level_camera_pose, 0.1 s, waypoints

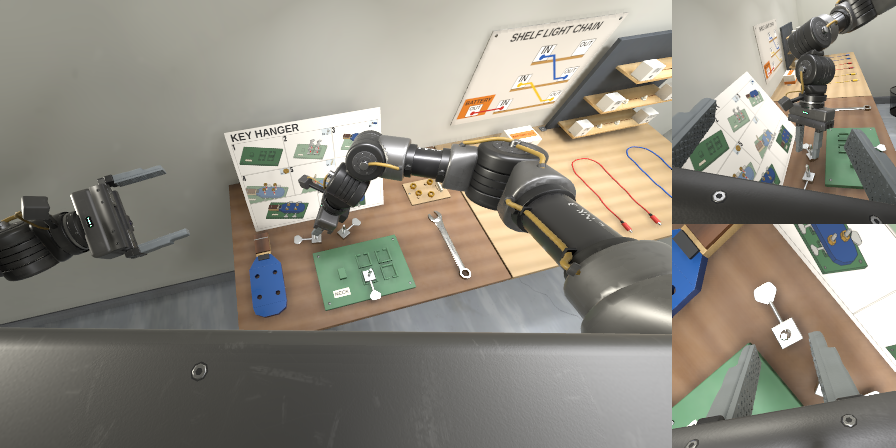R -47 643 367, -35 93 8, 23 1 97, 42. L -292 388 265, 89 7 46, 40 39 -83, 110. Base. Camera 743, 0 87 50, 100 0 0
R488661342465593508523501597042 L427597316589507546540539417110 B500500500

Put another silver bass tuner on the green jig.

R489661342465593508523500597042 L428597316589507546540539417110
